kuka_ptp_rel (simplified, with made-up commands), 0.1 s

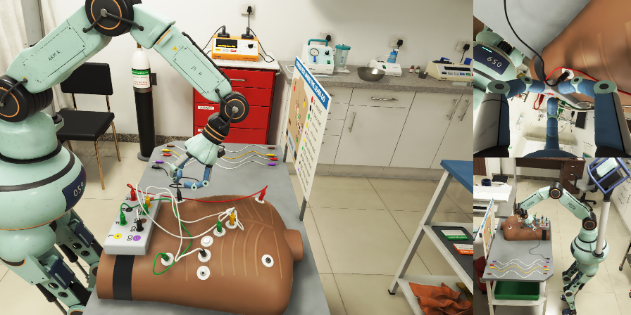R joints 7 41 85 -16 81 70, 425 -125 135, -54 -21 -81, 33 -94 2, 24, tips 0 -21 133, 17 10 132, -17 10 132. Torso joints 303. Base. Camera 538 -828 631, 5 86 -50, 100 -2 6

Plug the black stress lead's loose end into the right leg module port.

PTP_REL {A1 -0.74, A2 -1.14, A3 0.62, A4 0.96, A5 0.45, A6 -5.71}
GRIP(25.3)
SET_thumb({thumb_x 0.0, thumb_y 0.2, thumb_z -1.3})
